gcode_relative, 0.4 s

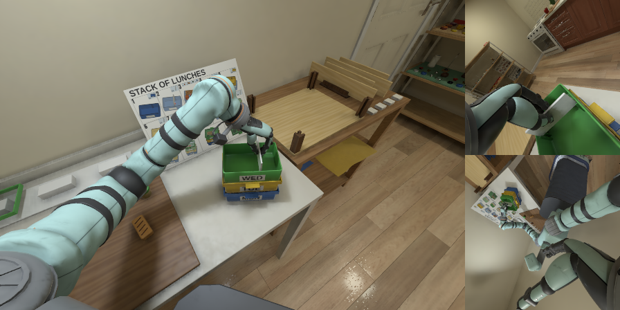R 140 -454 629, 38 83 41, -28 53 -80, 81, tips 13 -10 103, 18 89 104, 3 90 105. L 497 61 182, 4 -4 -100, -36 93 -5, 0, tips 14 -33 104, 22 -43 105, 6 -44 105. Base. Head 16 42. Camera 136 21 570, 63 21 -75, 28 -96 -4

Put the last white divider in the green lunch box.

T1 G91 G1 X-0.1 Y0.3 Z0.1
T2 G91 G1 X0.3 Y-0.4 Z-24.0
